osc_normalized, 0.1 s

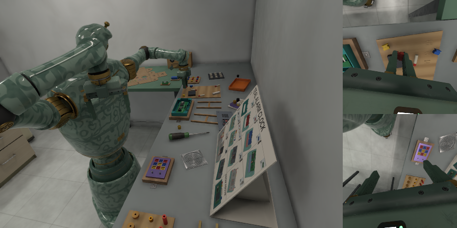R 346 -182 1081, -1 0 -100, 82 57 -1, 110. L 337 535 866, 0 2 -100, 12 99 2, 14. Base. Camera 820 -619 1404, -41 75 -51, 91 40 -12

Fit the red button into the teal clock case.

[0.000, 0.000, 0.000, 0.000, 0.000, 0.000, -1.00, 0.068, -0.110, 0.031, -0.005, 0.002, -0.183, 0.84, 0.000, 0.000, 0.000]
